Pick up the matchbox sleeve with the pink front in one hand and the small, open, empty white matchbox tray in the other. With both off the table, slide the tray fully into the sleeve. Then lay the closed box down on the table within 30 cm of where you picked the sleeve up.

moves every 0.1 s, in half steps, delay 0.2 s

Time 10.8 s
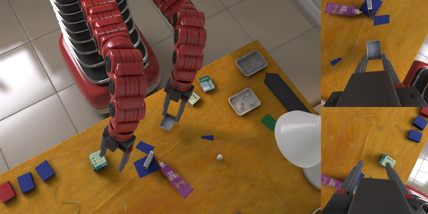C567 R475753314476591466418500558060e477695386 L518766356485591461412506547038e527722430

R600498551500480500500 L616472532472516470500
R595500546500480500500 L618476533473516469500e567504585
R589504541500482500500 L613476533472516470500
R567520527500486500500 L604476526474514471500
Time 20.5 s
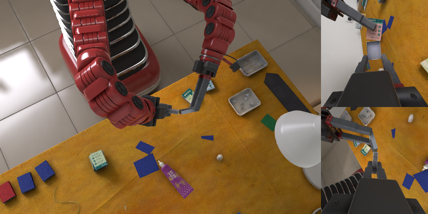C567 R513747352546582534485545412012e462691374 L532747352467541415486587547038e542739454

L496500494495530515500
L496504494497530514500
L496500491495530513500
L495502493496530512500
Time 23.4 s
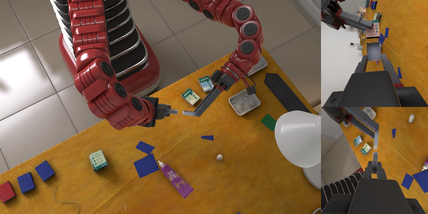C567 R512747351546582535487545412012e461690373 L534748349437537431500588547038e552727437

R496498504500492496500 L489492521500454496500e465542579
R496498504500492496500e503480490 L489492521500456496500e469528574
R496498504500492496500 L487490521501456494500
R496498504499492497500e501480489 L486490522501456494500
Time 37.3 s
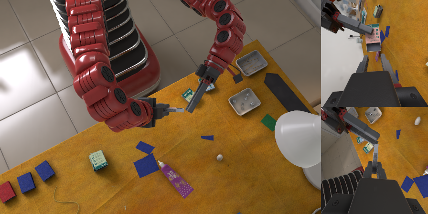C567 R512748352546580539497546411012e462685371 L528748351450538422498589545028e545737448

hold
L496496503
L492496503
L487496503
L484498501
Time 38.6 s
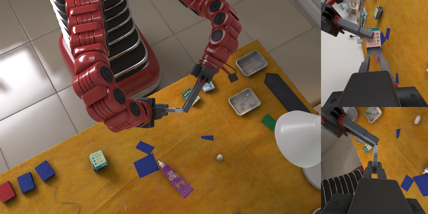C567 R511748352546580539496546411012e461685371 L525748351451538422498589545025e543739449

L473494500
L478494500
L477494502
L477494502
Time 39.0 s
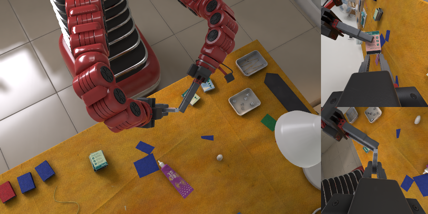C567 R511748352546580539496546411012e461685371 L522748351451539422498589546024e541739450

hold
L487496500
L496496500
L505498498
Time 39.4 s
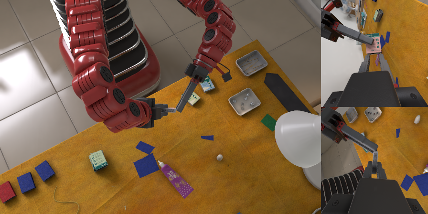C567 R511748352546580539496546411012e461685371 L520748351451539422498589545024e540740450

L509496500
L512496499
L511496501
hold
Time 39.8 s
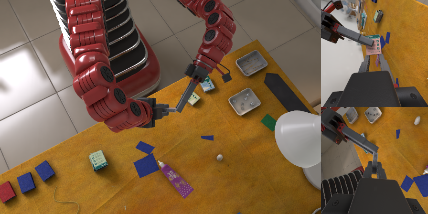C567 R512748352546580539497546411012e462685371 L520748351450539422498589545025e541739449

L504496502
hold
hold
hold
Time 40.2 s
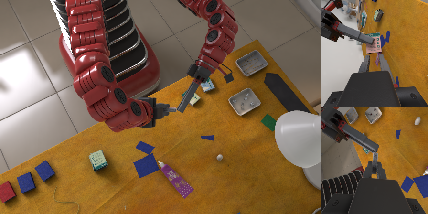C567 R512748352546580539497545411012e462685371 L522748351450538422498589545025e541739449

L499498502
L499498502500500500526
hold
hold
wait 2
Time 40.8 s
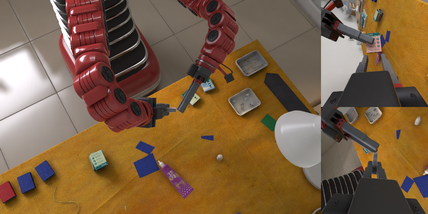C567 R512748352546580539497545411012e462685371 L522748351450538422498589545048e542739449

hold
L485496503
L473494504501498503500
L465494507
L465494507
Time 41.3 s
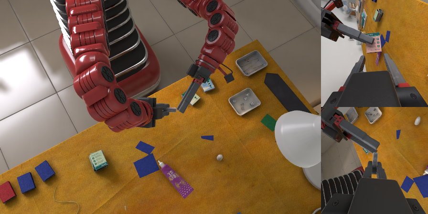C567 R512748352546580539497546411012e462685371 L521748351450539422498589545051e541739449

hold
L485498503
hold
L496498503
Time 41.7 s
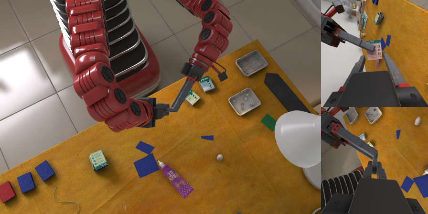C567 R512748352546580539497546411012e462685371 L516747352451538422497589546051e539740450

hold
hold
L499498502500500500497
hold
hold
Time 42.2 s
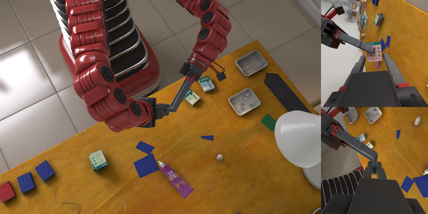C567 R512748352546580539497546411012e462685371 L516747352450538422497589546051e539741451

L499496502500500500497
hold
L499496502500500500497
hold
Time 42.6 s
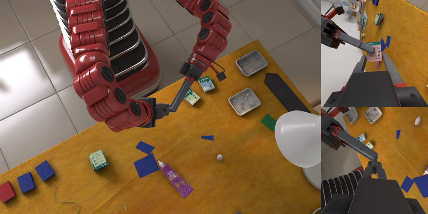C567 R512748352546580539497546411012e462685371 L516747352450538422497589546045e539741451

L499498502500500500497
hold
L499498502500500500497
hold
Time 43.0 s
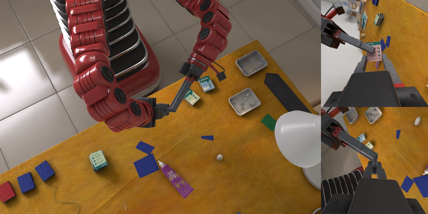C567 R512748352546580539497546411012e462685371 L516747352450538422496589546040e539740451

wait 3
R499498502500500500518
hold
hold
R498496504
hold
hold
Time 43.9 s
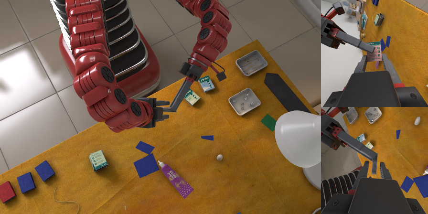C567 R512748352546580539497546411030e462685371 L516747352450538422496589546040e539740451

hold
hold
R483474489e488460483 Le499500497
R465450476e473442473
R441436461498504499500e453438465
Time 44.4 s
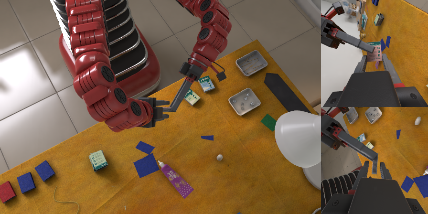C567 R512747353546580539497546411030e462685371 L516747352450538422496589546040e539740451

R422442456500506500500e439448465 L497498501502498501500
R411458455500510500500e430454465 L498506499512488506500
R407472457500510500500e430470469 L499514497525476513500
R410484461500510500500e434486476 L501522498539464520500
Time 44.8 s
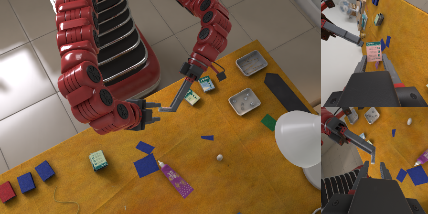C567 R503739346547580538495545411030e456677368 L516748352451539422496588546040e539740451

R423486466500510500500 L503528499548456524500e493464492
R446492477 L501532498556448531500e488452478
L501536498562444533500
L500538500568440534500
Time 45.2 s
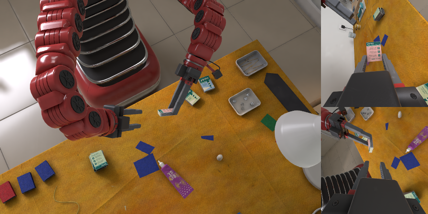C567 R489736340550579535489546412030e444673363 L516752352462552424473573563040e538736450

L501538503568438534500
L498540504568438534500
L498542504566440533500
L494540504562444532500
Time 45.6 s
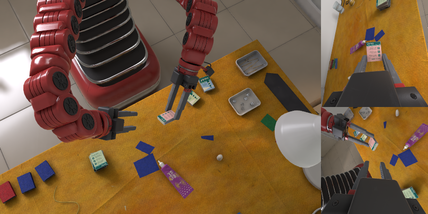C567 R488736339550579535489546412030e443673363 L516758352472570434444544570040e535729445

L494546504558450527500
L491552504546460521500
R498498504 L491560504533472514500
L494560504521482508500
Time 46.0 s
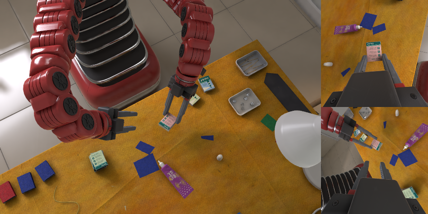C567 R488736339550580535489546412030e443673363 L515766351475585454418508557040e526722431

L496548500
L497530501
hold
L501504503
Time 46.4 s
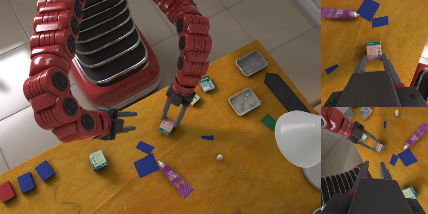C567 R487736339550579535489546412030e443673363 L514774351475588459414500551040e523723427

hold
hold
hold
L499496502500500500514
